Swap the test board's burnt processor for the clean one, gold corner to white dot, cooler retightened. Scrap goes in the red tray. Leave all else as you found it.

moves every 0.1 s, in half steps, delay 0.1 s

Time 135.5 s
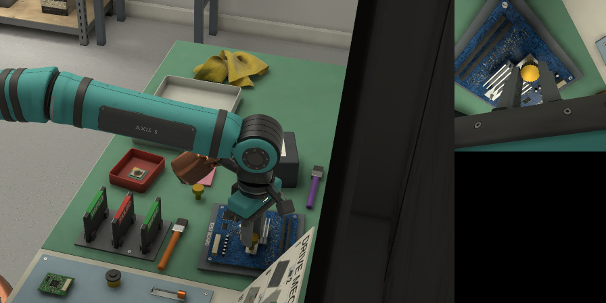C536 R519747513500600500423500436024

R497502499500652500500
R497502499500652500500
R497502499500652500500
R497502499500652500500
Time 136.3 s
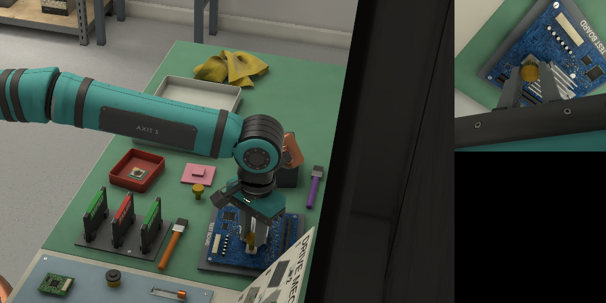C536 R519747513500600500433500574024

R497502499500644500500
R497502499500608500500
hold
hold
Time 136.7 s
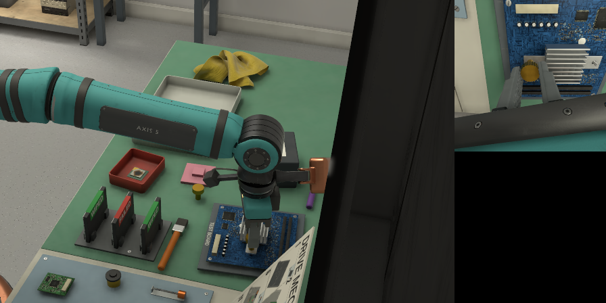C536 R519747513500600500500500600024

hold
hold
hold
R497498499500500500500
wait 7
R497496499500500500510
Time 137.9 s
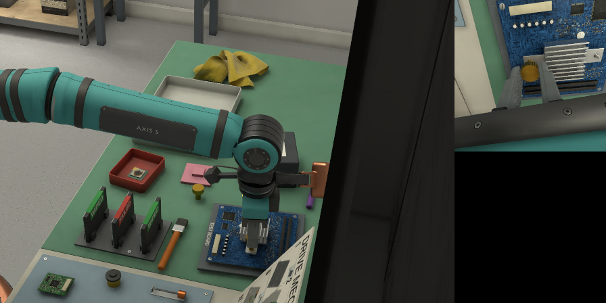C536 R519747513500600500504500600024

hold
hold
R497498499500476500500
R497502499500436500500
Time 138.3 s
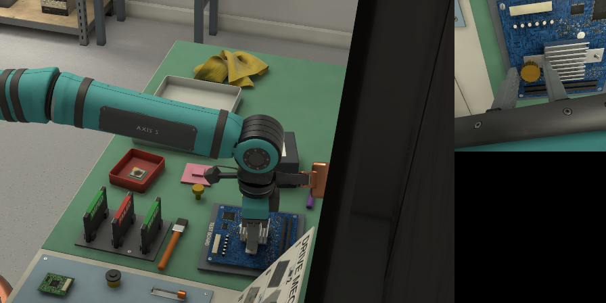C536 R519747513500600500504500600034

R497502499500400500500
R498500501500378500500
R498498501500370500500
R498498501500366500500
